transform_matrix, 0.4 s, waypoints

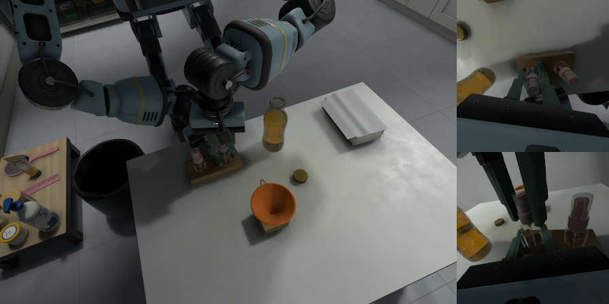R 523 -20 47, 95 24 -21, 25 -97 1, 32. L 519 -21 93, 1 0 -100, -36 -93 0, 34. Base. Camera 862 -95 565, -56 14 -82, 35 93 -8
right matrix: 0.204 0.246 0.948 0.523 0.058 -0.969 0.239 -0.020 0.977 0.007 -0.212 0.047; gripper: 0.032
left matrix: 0.931 -0.364 0.013 0.519 -0.364 -0.931 -0.002 -0.021 0.012 -0.003 -1.000 0.093; gripper: 0.034
base: 0.000 0.000 0.000

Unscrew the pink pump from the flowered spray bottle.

right gripper: 0.024
left matrix: 0.773 -0.634 -0.007 0.517 -0.634 -0.773 0.001 -0.021 -0.006 0.004 -1.000 0.091
